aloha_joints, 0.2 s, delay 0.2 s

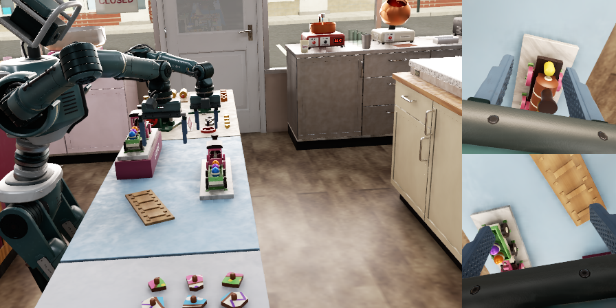R joints 123 37 -119 110 -67 75 153, 420 -151 1062, 0 0 -100, -100 0 0, 110. L joints 97 42 -104 81 -83 82 128, 538 252 986, 0 1 -100, 100 -1 0, 57. Torso joints 432. Base. Camera 591 -1632 1508, 2 95 -32, 100 -3 -5
[1.698, 0.727, -1.810, 1.418, -1.456, 1.438, 2.236, 0.52, 2.143, 0.650, -2.069, 1.913, -1.177, 1.317, 2.666, 1.00, 0.432, 0.000, 0.000, 0.000]

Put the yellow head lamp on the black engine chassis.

[1.752, 1.006, -1.808, 1.643, -1.480, 1.477, 2.185, 1.00, 2.143, 0.649, -2.069, 1.913, -1.177, 1.317, 2.666, 1.00, 0.432, 0.000, 0.000, 0.000]
